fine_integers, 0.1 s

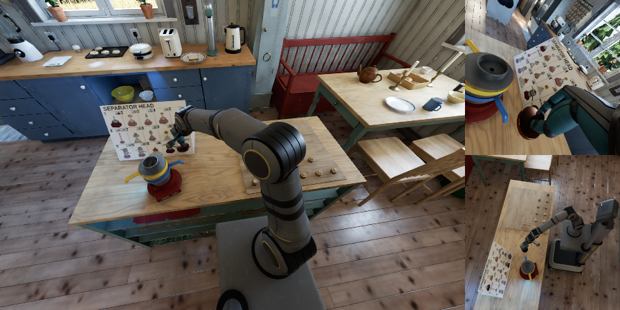R 492 300 228, 0 0 -100, 81 59 0, 3, tips 13 27 104, 13 49 105, 5 37 55. Base. Head -8 52. Camera 14 148 724, 61 -9 -79, -15 -99 0
49221,29995,22772,-14167,-28018,64,342,1317,2687,10419,1346,4876,10540,545,3703,5452,0,0,0,-1477,9082

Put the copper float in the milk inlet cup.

47042,36697,24214,-12674,-28704,-52,0,1395,3358,10238,1445,4218,10338,539,3700,5435,-1,23,0,-1479,9080
